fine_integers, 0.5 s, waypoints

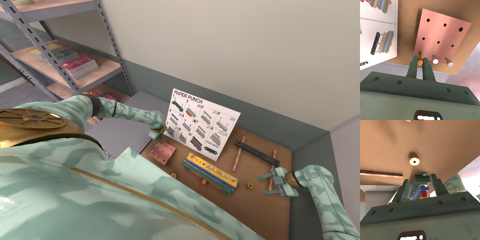R 399 -251 111, -25 43 -87, -87 -50 0, 55. L 338 357 95, 0 0 -100, -100 -1 0, 14. Base. Camera 78 40 789, 53 33 -78, 53 -85 0
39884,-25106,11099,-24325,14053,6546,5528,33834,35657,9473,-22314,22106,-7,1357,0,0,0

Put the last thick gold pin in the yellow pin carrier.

39888,-25118,11193,-24326,14052,6540,5528,34789,30358,17473,-22389,22169,52,815,-4,0,-11
